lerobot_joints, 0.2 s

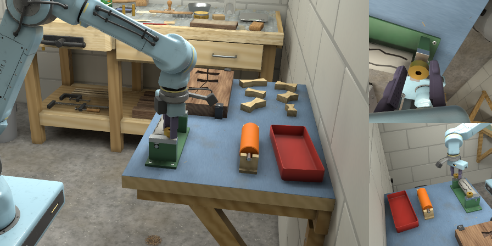R joints -33 21 -27 97 -11 77 132, 522 108 92, -1 1 -100, 50 -87 -1, 38. Torso joints 370. Camera 683 -867 571, -12 90 -42, 99 15 3
{"j1.pos": -32.9, "j2.pos": 20.5, "j3.pos": -26.5, "j4.pos": 97.2, "j5.pos": -10.9, "j6.pos": 76.6, "j7.pos": 131.7, "grip.pos": 53, "t1.pos": 369.6}

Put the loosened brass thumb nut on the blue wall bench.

{"j1.pos": -33.8, "j2.pos": 20.3, "j3.pos": -27.1, "j4.pos": 97.7, "j5.pos": -10.7, "j6.pos": 76.4, "j7.pos": 135.0, "grip.pos": 0, "t1.pos": 369.6}
